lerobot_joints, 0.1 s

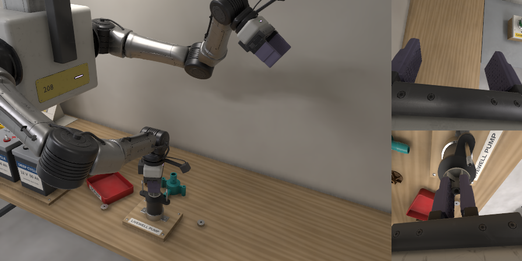R joints 76 14 -109 103 71 -71 -112, 405 12 138, 0 0 -100, 43 -90 0, 12. L joints 79 16 -41 86 27 -94 38, 699 129 593, 82 0 -57, 0 -100 0, 94. Torso joints 464. Base. Camera 865 -691 808, -37 80 -48, 89 44 5
{"right_j1.pos": 76.2, "right_j2.pos": 13.9, "right_j3.pos": -109.2, "right_j4.pos": 102.6, "right_j5.pos": 71.2, "right_j6.pos": -71.5, "right_j7.pos": -111.8, "right_grip.pos": 13, "left_j1.pos": 78.9, "left_j2.pos": 16.2, "left_j3.pos": -41.1, "left_j4.pos": 86.3, "left_j5.pos": 27.4, "left_j6.pos": -94.5, "left_j7.pos": 37.9, "left_grip.pos": 100, "t1.pos": 463.5, "forward.pos": 0.0, "left.pos": 0.0, "turn_left.pos": 0.0}

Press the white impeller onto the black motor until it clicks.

{"right_j1.pos": 75.3, "right_j2.pos": 13.7, "right_j3.pos": -109.6, "right_j4.pos": 101.7, "right_j5.pos": 70.5, "right_j6.pos": -70.9, "right_j7.pos": -112.0, "right_grip.pos": 0, "left_j1.pos": 78.9, "left_j2.pos": 16.2, "left_j3.pos": -41.1, "left_j4.pos": 86.3, "left_j5.pos": 27.4, "left_j6.pos": -94.5, "left_j7.pos": 37.9, "left_grip.pos": 100, "t1.pos": 463.5, "forward.pos": -0.1, "left.pos": 0.0, "turn_left.pos": 0.0}
